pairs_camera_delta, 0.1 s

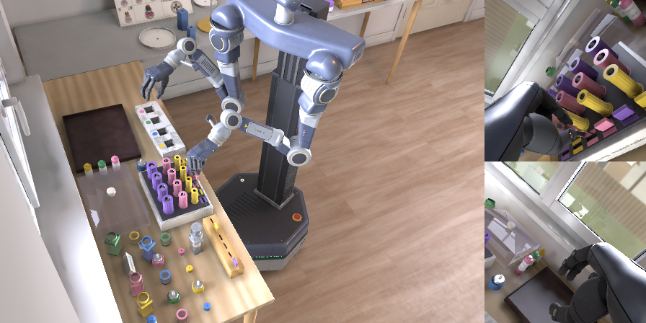R -349 -254 1829, -36 82 44, -61 15 -78, 42, tips 15 18 124, 24 75 126, 6 75 125, -10 40 66, -22 39 60. L -172 39 1734, -14 87 47, 83 -16 54, 0, tips 16 -37 124, 17 -54 125, 7 -45 63, -11 -43 56, -22 -42 51. Base. Camera 1442, 7 -67 -74

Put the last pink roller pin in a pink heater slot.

R: position x=+0 y=+0 z=+0 grip=-1 thumb thumb_x=+0 thumb_y=+0 thumb_z=+0 index index_x=+0 index_y=+0 index_z=+0 middle middle_x=+0 middle_y=+0 middle_z=+0 ring ring_x=+0 ring_y=+0 ring_z=+0 little little_x=+0 little_y=+0 little_z=+0 | L: position x=+0 y=+4 z=+4 thumb thumb_x=+2 thumb_y=-10 thumb_z=-3 index index_x=+1 index_y=+11 index_z=-4 middle middle_x=+0 middle_y=+0 middle_z=+0 ring ring_x=+0 ring_y=+0 ring_z=+0 little little_x=+1 little_y=+0 little_z=+0 | base forward=+0 left=+0 turn_left=+0.0
